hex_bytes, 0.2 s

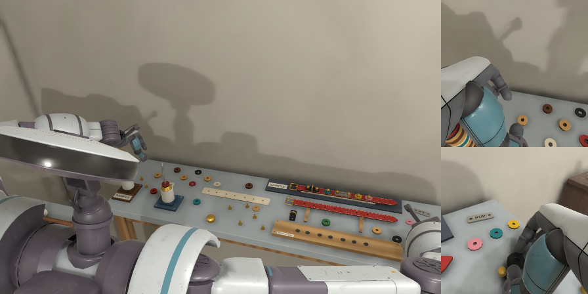R 649 1113 967, -12 90 42, 96 0 27, 13, tips 24 33 133, 26 79 135, 9 54 93. L -381 940 1348, 41 91 8, 23 -2 -97, 29, tips 24 -24 134, 24 -92 135, 9 -54 92. Camera 1934, -4 57 82, 100 7 0

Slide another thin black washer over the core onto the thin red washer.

8B37AA70E8187FC7D0FFF7FF82B7F38087D67F18007F37D97B576985B800800800C1F800800800800800800800800800
